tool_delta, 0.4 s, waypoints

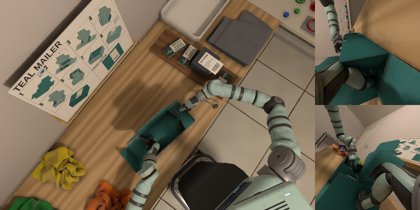R 129 1127 208, -46 79 -41, -76 -58 -28, 29, tips 13 11 91, 13 69 92, 5 37 62. L -41 1174 67, -47 72 51, -72 1 -69, 0, tips 12 -32 103, 17 -43 105, 2 -40 104. Base. Camera 1197, 0 98 22, 100 0 0

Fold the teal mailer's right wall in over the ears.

R510535519496501502499t500501500i500499500m500500500 L503500505500499500500t506470484i498519490m503508495 B500500500
